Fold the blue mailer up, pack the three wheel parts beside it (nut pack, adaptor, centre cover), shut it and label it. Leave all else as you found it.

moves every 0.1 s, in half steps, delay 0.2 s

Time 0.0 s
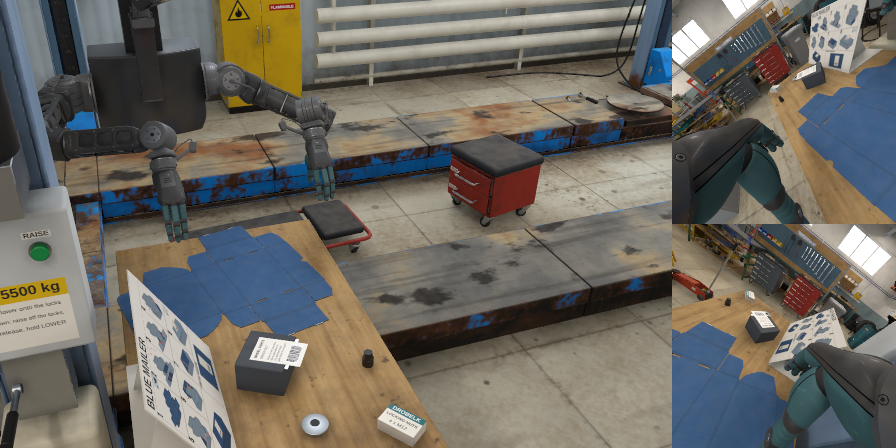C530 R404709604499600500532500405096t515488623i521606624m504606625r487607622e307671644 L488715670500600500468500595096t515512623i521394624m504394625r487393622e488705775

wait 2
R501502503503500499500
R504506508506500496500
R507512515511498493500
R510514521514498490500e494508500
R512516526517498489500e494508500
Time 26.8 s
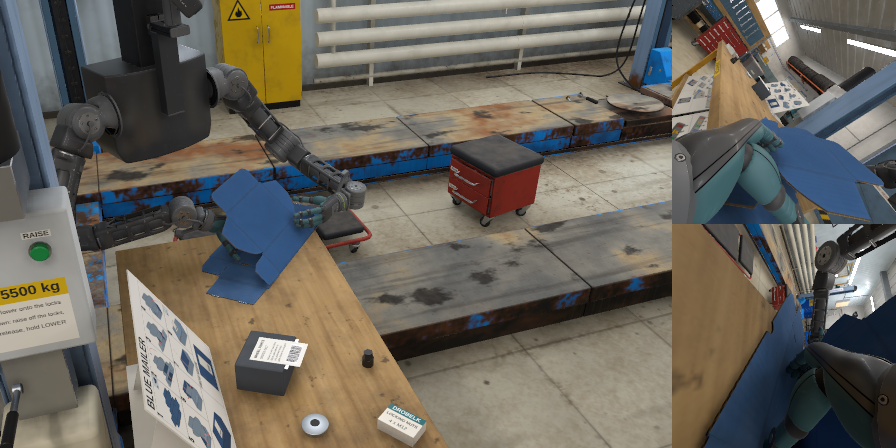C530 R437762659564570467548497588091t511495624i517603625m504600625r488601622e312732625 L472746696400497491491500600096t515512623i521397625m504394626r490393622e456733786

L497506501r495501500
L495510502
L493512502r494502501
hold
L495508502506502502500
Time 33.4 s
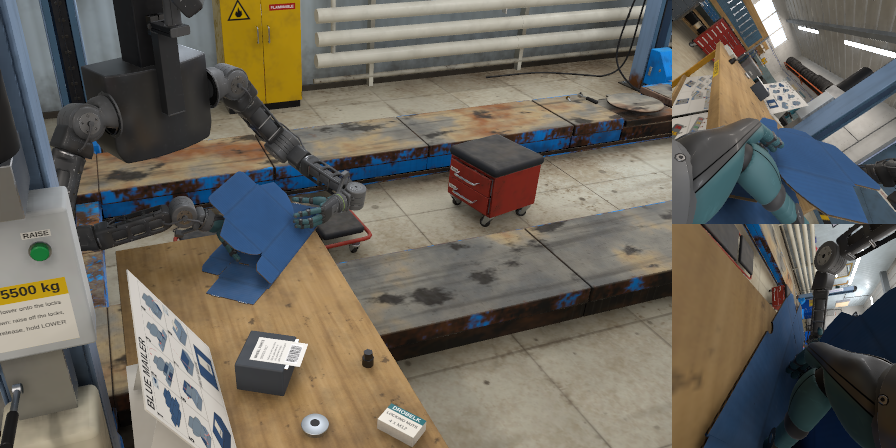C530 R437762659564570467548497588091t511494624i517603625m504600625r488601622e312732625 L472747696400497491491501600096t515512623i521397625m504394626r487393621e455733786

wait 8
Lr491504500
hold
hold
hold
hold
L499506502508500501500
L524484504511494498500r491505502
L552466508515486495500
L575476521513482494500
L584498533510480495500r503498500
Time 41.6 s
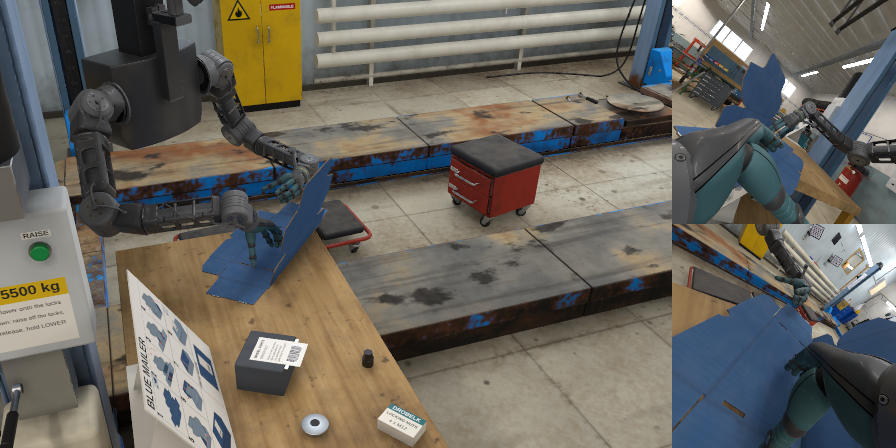C530 R451758647511599493538502593096t515488623i521606624m504606625r488607622e352715629 L444751732420522444451532581096t515512623i521397625m504394626r487393621e403737834

R499516496 L405536463486486480500
R497514490 L404540442486486480500
R497518486 L410542437487486478500e427498467
R495522485 L443548453490486481500e470500483
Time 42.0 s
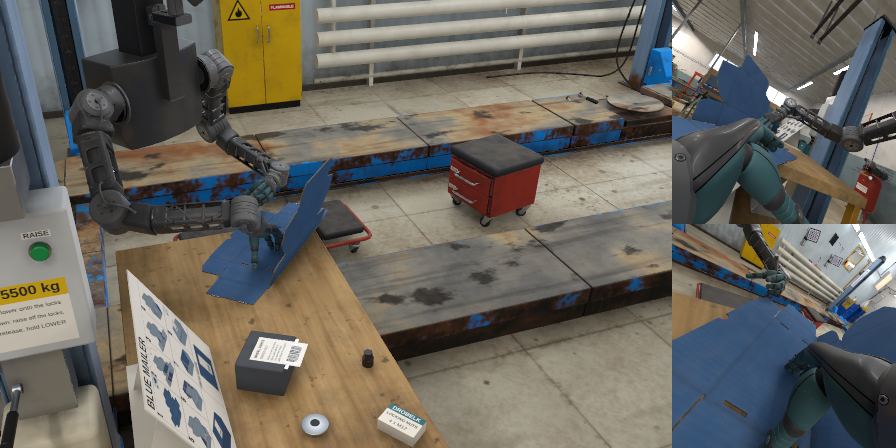C530 R451761646505600496537502593096t515488623i521606624m504609624r488607622e355714630 L423758726431527432448548571096t515512623i521397625m504394626r487393621e381736832

R494524487m499494502 L478558473491486484500e503506492
R495524490m499491503 L495568483492488486500e516512491
Ri500498501m498489504 L496572488494488487500e518514485
Rm497487504 L496546492496492492500e512508490
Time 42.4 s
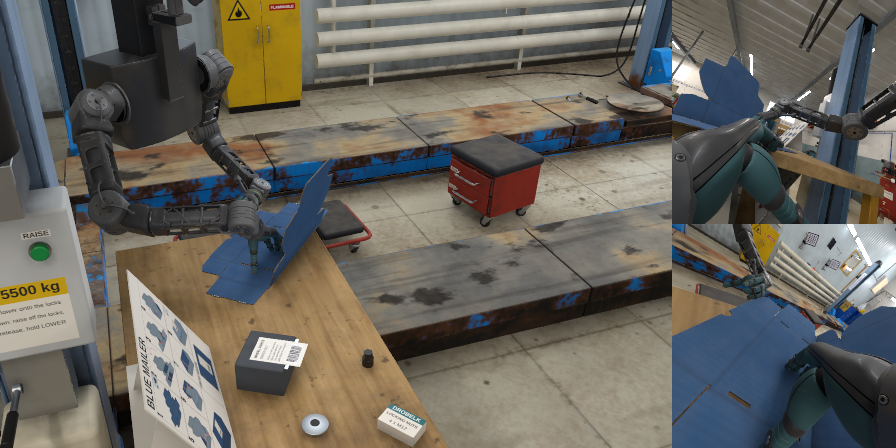C530 R451761645506600498537500593096t515488623i521607624m506614623r488607622e354715630 L416771718443529423448559561096t515512623i521397625m504394626r488393621e378737828

Ri500497501m497485504 L497516497e505502498
Rm497484504
Rt499499500m497482504
Ri499497501m496481504
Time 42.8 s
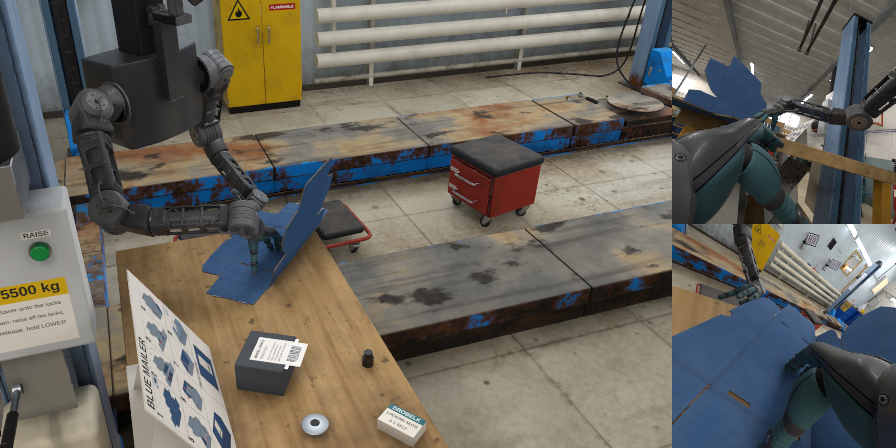C530 R451761645506600498537500593096t516488623i521607624m506614623r488607622e354715630 L416777716446529421448562558096t515512623i521397625m504394626r488393621e380738827

Rm496480504
Rm496479504 L500498500
Rm496478504
R493524489m497477504
Ri501499500m497477503 L501500498
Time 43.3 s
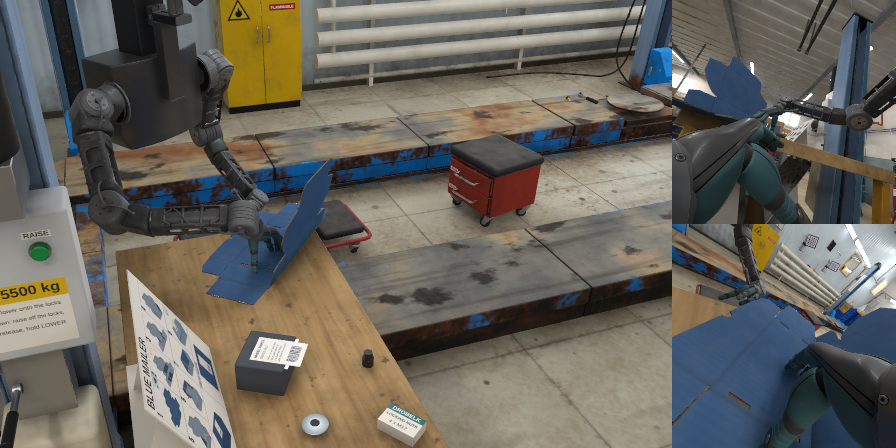C530 R451761645507600499536499593096t515487623i520605624m504611624r488607622e354715630 L416777717446530421448562559096t515512623i521397625m504394626r488393621e380738827

Rt500501500m498476503
Rt500502500m498476503
Rm499476503
Rt499503501m499475503
R493524491492502505500
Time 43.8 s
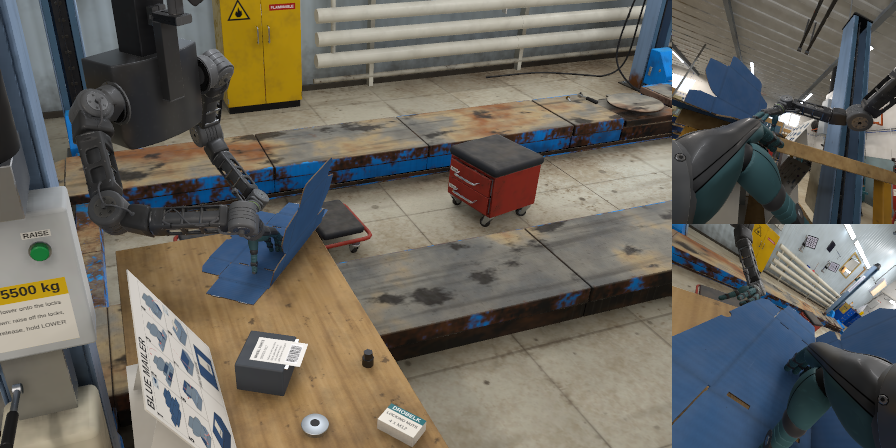C530 R451761645507600499536498593096t515487622i521605624m503610624r488607622e354715630 L417777717446530421448562559096t515512623i521397625m504394626r488393621e380738827

Rt499504501i500501500m499475502
Rt499505501m500475502
Rm500475502
Rt499505501m501476502
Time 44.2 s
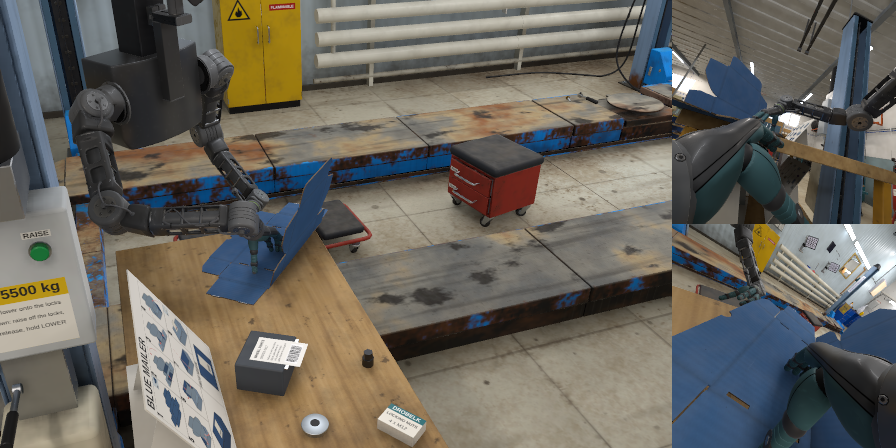C530 R451761645507600499536498593096t515488623i521605624m502607625r488607622e354715630 L417777717446530421448562559096t515512623i521397625m504394626r488393621e380738827

Rt499506501
Rm501476503
Rm501477503
Rt499503500
Rt500501500m501478502
Rm501479502
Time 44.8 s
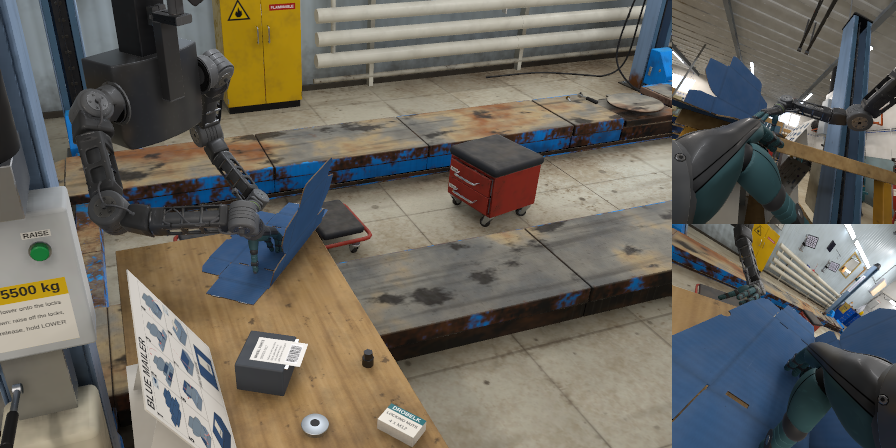C530 R452761645507600499536499593096t515491623i521606624m503605626r488607622e354715630 L417777716446530421448562559096t515512623i521397625m504394626r488393621e380738827

hold
Rm501480502
hold
Rm501481502
hold
Rm501482502
hold
Rt500501500
Rm501483502
hold
hold
Rm501484503
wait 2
Rt500501500m500484502
hold
Rm500485502
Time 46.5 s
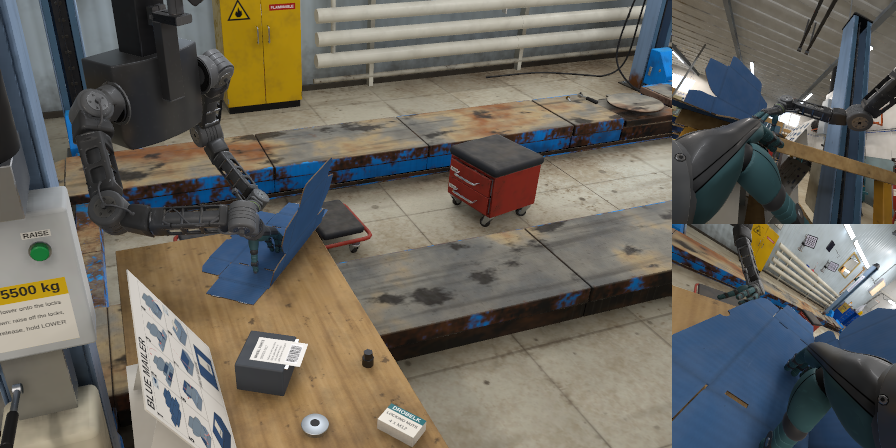C530 R452761645507600499537499593096t515492623i521606624m504605626r488607622e354715630 L417777716446530421448562559096t515512623i521397625m504394626r488393621e380738827

hold
Rt501501501
Rm501485502
hold
Rm501486502
hold
Rt501500500
hold
Rt501500500m500487502
hold
L502500494497498497500
L519496477491490488500e513510488
L532488460487486483500e516516478
L527480461488486481500e511512481
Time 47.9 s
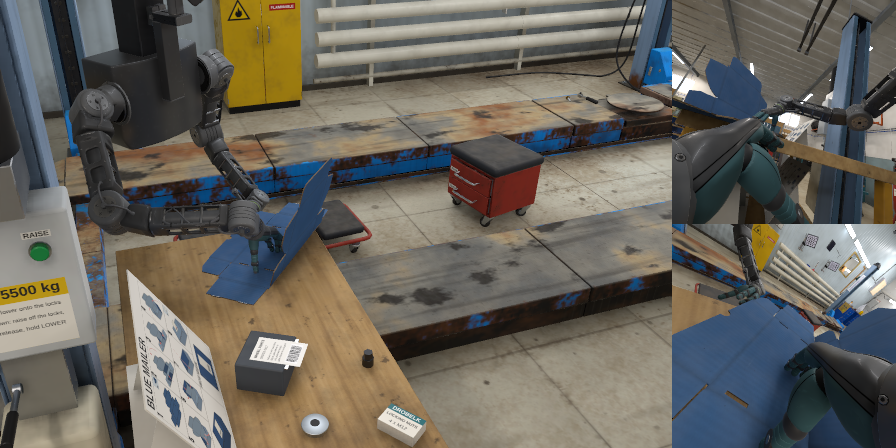C530 R452761645507600498537499593096t515492623i521606624m504605625r488607622e354715630 L418777715448529420449564556096t515512623i521397625m504394626r488393621e381739826

Rm501488502 L514468467490488481500m500499499e505504491
L507456475495492483500e501498503
L506448472502494484500m501496499e502498507
Rm501490503 L510448466508494484500
